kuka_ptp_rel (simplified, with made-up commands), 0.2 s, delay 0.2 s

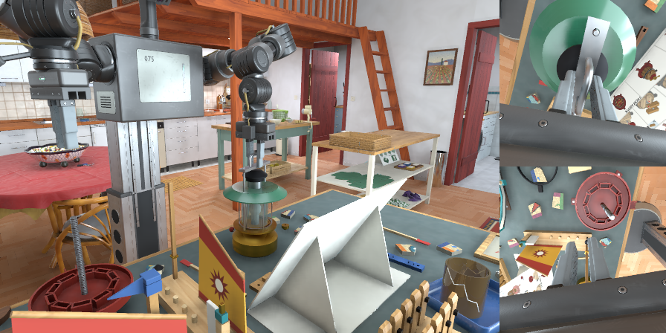R joints 132 56 -133 102 -78 21 34, 479 -448 401, 0 0 -100, -99 -10 0, 15. L joints 104 1 -114 90 -67 14 95, 512 45 277, 0 0 -100, 99 10 0, 21. Torso joints 901. Base. Camera 1078 -662 490, -62 75 -24, 77 64 0

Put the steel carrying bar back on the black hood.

R: PTP_REL {A1 -0.04, A2 -0.03, A3 0.00, A4 -0.06, A5 0.02, A6 0.01, A7 -0.03}
L: PTP_REL {A1 -0.64, A2 -0.12, A3 -0.30, A4 -0.36, A5 0.25, A6 -0.49, A7 -0.21}
L: GRIP(0.0)
